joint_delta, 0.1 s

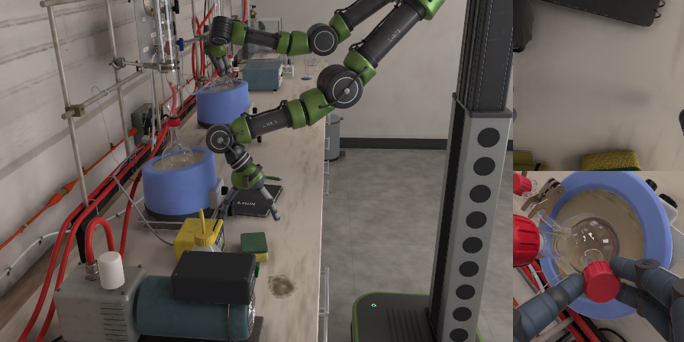R joints -11 49 55 -62 -80 -132, 770 -251 317, 0 -51 -86, -68 63 -38, 19, tips 0 -18 144, 12 17 146, -12 18 146. L joints 18 38 39 -12 -115 -19, 569 399 44, 0 0 -100, -100 0 0, 126, tips 0 75 145, 12 -74 147, -12 -74 147. Torso joints 816. Camera 360 1617 690, 14 -91 -38, -99 -14 -3

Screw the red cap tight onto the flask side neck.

R496526443434408742485t500523489i500481492m500481492 L500500499500501500500
